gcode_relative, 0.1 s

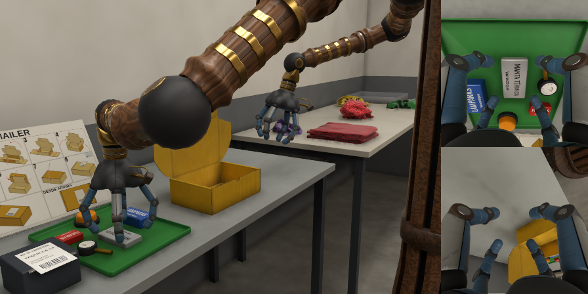R 543 -301 944, 17 26 -95, -5 97 26, 83, tips 0 -52 179, 52 0 179, 0 51 179, -51 0 179. L 591 402 832, 0 0 -100, -73 69 0, 110, tips 0 65 179, 64 0 179, 0 -64 179, -64 0 179. Base. Camera -190 1010 1255, 58 -78 -23, -80 -60 -2

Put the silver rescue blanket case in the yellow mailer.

T1 G91 G1 X0.0 Y0.0 Z0.0 A0.0 B0.0 C0.0 S84.0
T2 G91 G1 X-0.4 Y-0.1 Z-8.9
